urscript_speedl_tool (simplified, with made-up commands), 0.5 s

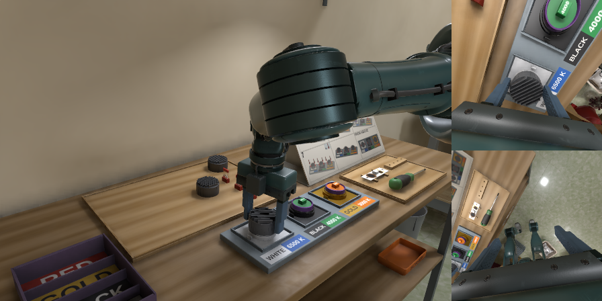R 714 135 835, 0 100 0, 100 0 -8, 110. L 83 398 624, 0 100 0, 77 0 -64, 66. Base. Camera 447, 1 37 93, 100 -1 0

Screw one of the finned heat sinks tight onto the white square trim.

right: speedl(in_tool([0.000, 0.000, 0.000, 0.00, 0.00, 0.00]), a=5)
right: rq_move(0)
left: speedl(in_tool([0.000, 0.000, 0.000, 0.00, 0.00, -0.01]), a=5)
left: rq_move(133)
set_base([0.000, 0.000, 0.000])
